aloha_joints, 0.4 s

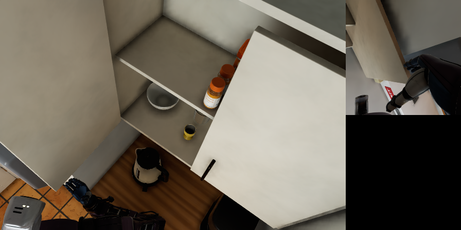R joints 3 36 -63 117 27 71 134, 248 -52 1319, -31 6 95, 87 42 25, 81, tips 12 -10 103, 18 89 104, 3 90 105, -11 90 103, -22 85 87. Torso joints 927. Camera -51 -267 2359, 49 -17 -86, -17 -98 9
[0.060, 0.629, -1.104, 2.041, 0.465, 1.244, 2.336, 1.00, 0.012, -0.010, 0.103, 0.018, 0.089, 0.104, 0.003, 0.090, 0.105, -0.011, 0.090, 0.103, -0.022, 0.085, 0.087, 0.927]

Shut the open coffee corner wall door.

[0.136, 0.548, -1.130, 2.130, 0.555, 1.046, 2.383, 1.00, 0.012, -0.010, 0.103, 0.018, 0.089, 0.104, 0.003, 0.090, 0.105, -0.011, 0.090, 0.103, -0.023, 0.088, 0.086, 0.927]
